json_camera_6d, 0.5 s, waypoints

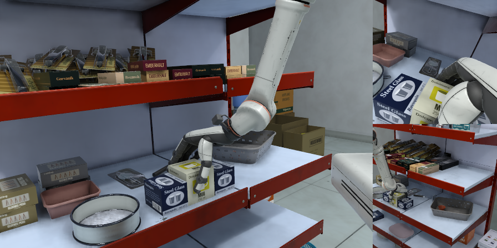R -3 159 867, -37 93 10, -59 -31 74, 103, tips 24 2 177, 30 135 181, 5 118 178, -17 125 172, -40 130 154. Camera 390, -5 -98 -19
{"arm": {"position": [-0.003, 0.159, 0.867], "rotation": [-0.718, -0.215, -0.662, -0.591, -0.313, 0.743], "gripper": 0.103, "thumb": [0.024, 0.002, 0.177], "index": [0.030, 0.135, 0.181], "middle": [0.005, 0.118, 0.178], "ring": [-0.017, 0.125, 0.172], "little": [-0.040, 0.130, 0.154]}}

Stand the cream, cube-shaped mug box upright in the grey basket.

{"arm": {"position": [-0.004, 0.145, 0.864], "rotation": [-0.719, -0.217, -0.661, -0.591, -0.311, 0.744], "gripper": 0.088, "thumb": [0.020, 0.019, 0.177], "index": [0.030, 0.135, 0.181], "middle": [0.006, 0.111, 0.177], "ring": [-0.017, 0.125, 0.173], "little": [-0.038, 0.128, 0.155]}}
